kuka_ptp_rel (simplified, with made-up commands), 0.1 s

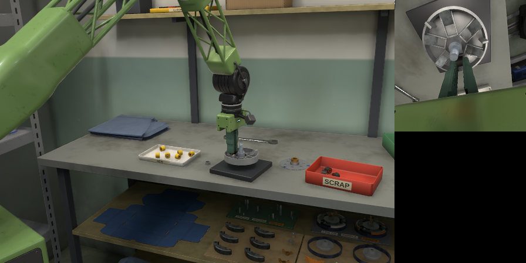R joints -2 50 99 0 31 -96, 894 32 55, 0 0 -100, -99 -14 0, 13. Torso joints 725. Base. Camera -60 -734 511, 69 66 -30, 68 -73 -4

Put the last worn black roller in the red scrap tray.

PTP_REL {A1 0.00, A2 -1.09, A3 -0.19, A4 0.01, A5 1.26, A6 -0.02}
GRIP(0.0)
